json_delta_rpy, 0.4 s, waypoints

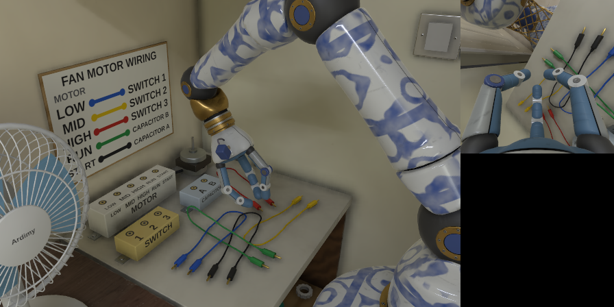R 418 -85 137, -56 3 -83, 83 -1 -56, 26, tips 0 -21 146, 18 11 147, -18 10 146. Base. Camera 74 531 586, 49 -75 -45, -83 -55 0

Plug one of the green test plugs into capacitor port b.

{"arm": {"position": {"x": -27.3, "y": -0.7, "z": -60.8}, "rotation": {"roll": 3.8, "pitch": 19.3, "yaw": 2.1}, "thumb": {"thumb_x": 0.0, "thumb_y": -0.1, "thumb_z": 0.4}, "index": {"index_x": 0.2, "index_y": 0.2, "index_z": 0.1}, "middle": {"middle_x": -0.1, "middle_y": 0.8, "middle_z": 0.4}}, "base": {"forward": -0.1, "left": -0.1, "turn_left": 0.0}}
